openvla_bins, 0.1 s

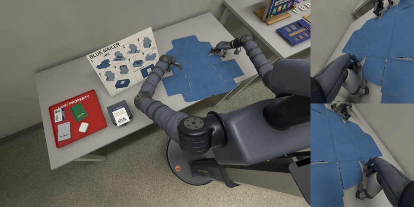R 482 -380 1108, -6 35 94, -88 -46 12, 27, tips 15 17 107, 17 75 107, 6 44 75, -10 40 66, -22 39 59. L 127 -279 1068, 4 33 94, -47 84 -27, 26, tips 15 -18 107, 16 -75 107, 6 -44 74, -10 -40 66, -21 -39 60. Base. Camera 880, -1 -38 -92

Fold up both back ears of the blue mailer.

127 127 125 128 128 128 70 128 128 128 128 128 128 128 128 128 128 128 128 128 128 128 129 126 125 128 128 128 69 128 128 128 128 128 128 128 128 128 128 128 128 128 128 128 128 128 128
